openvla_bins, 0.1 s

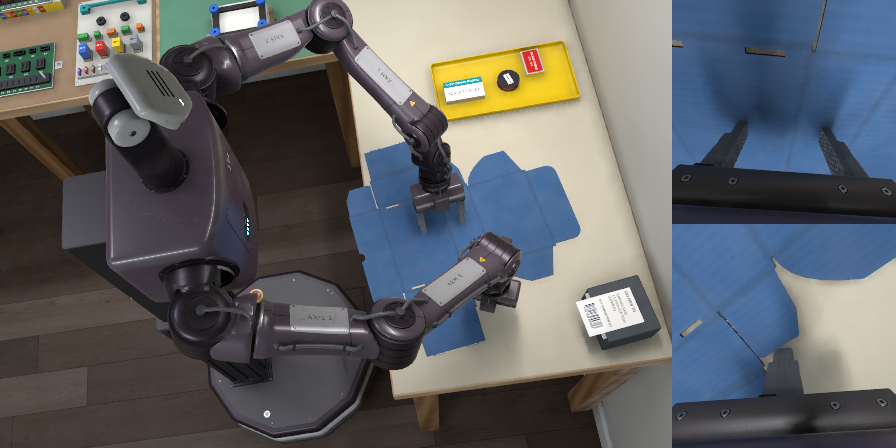R 335 172 1571, 14 39 91, 95 20 -23, 0. L 245 -4 1655, 22 69 69, 96 -28 -3, 80. Base. Camera 1561, -14 -38 -91

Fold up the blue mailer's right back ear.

128 127 126 134 126 128 1 128 128 128 128 128 128 185 128 128 128
